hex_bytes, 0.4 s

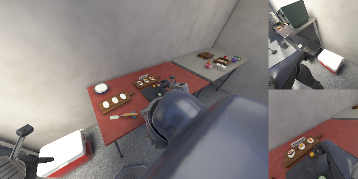R 224 534 634, -73 61 31, 38 -1 93, 31, tips 15 15 124, 15 79 125, 6 44 74, -10 40 66, -21 39 60. L -394 449 67, -1 96 28, 100 -1 7, 96, tips 15 12 123, 21 -106 124, 4 -106 125, -13 -107 122, -28 -104 102. Base. Head -51 43. Camera 622, 0 68 73, 100 0 0

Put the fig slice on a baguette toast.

646B4578870E7C58FCACC800800800800800800800800800800800800800800800803803800800800800000800800800800800800800800800800800800800800800800800800800800
